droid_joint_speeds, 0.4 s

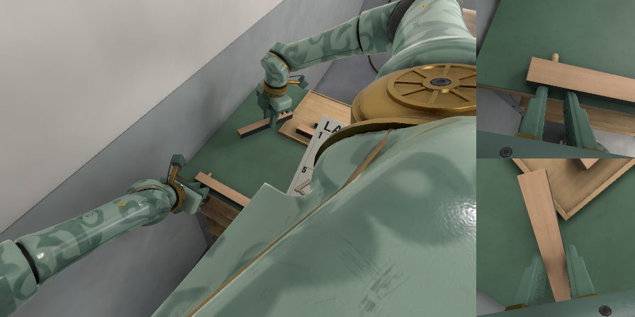R joints 73 83 -104 90 -111 65 104, 340 -543 57, 1 0 -100, -92 40 0, 22. L joints 71 -14 -121 64 77 -20 -165, 362 -238 17, 7 -66 -75, -99 -11 1, 20. Torso joints 427. Base. Head -52 54. Camera 84 -57 604, 36 -45 -81, -78 -62 0

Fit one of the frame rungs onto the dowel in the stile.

[0.10, -0.42, -0.08, 0.19, -0.29, 0.09, -0.27, 1.00, 0.00, 0.00, 0.00, 0.00, -0.01, 0.00, 0.01, 0.82, -0.001, 0.000, 0.000, 0.000, 0.00, 0.00]
